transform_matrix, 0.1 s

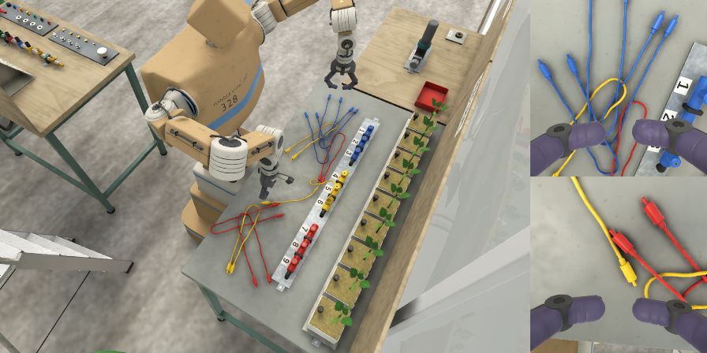R 322 -171 941, 0 0 -100, 7 -100 0, 18, tips 0 -18 130, 0 17 131. L 358 328 1042, 7 1 -100, 94 34 6, 18, tips 0 18 130, 0 -17 130. Base. Camera 635 -729 2083, -27 45 -85, 86 51 0
right matrix: 0.997 0.071 0.000 0.322 0.071 -0.997 -0.003 -0.171 -0.001 0.003 -1.000 0.941; gripper: 0.018; thumb: 0.000 -0.018 0.130; index: 0.000 0.017 0.131
left matrix: -0.344 0.937 0.066 0.358 0.939 0.344 0.007 0.328 -0.016 0.064 -0.998 1.042; gripper: 0.018; thumb: 0.000 0.018 0.130; index: 0.000 -0.017 0.130
base: 0.000 0.000 0.000

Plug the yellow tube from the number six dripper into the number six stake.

right matrix: 0.948 0.318 0.006 0.326 0.318 -0.948 0.001 -0.172 0.006 0.001 -1.000 0.916; thumb: 0.000 -0.017 0.130
left matrix: -0.344 0.937 0.065 0.358 0.939 0.344 0.007 0.328 -0.016 0.064 -0.998 1.042; thumb: 0.000 0.017 0.130
